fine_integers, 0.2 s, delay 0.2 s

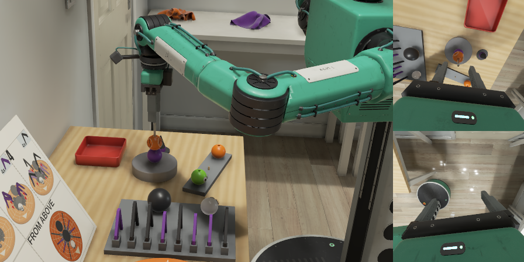R 401 -528 1154, 0 0 -100, 0 -100 0, 110. L 613 88 973, 0 0 -100, -21 -98 0, 54. Base. Camera 692 1273 1493, -14 -89 -43, -99 14 4
40097,-52816,115422,-31397,-4,30,11000,61294,8849,97257,-31216,3363,57,5354,0,0,0

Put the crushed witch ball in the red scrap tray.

40092,-52808,115422,-31408,-5,16,11000,61389,8875,93050,-31213,3363,64,5354,4,-1,1
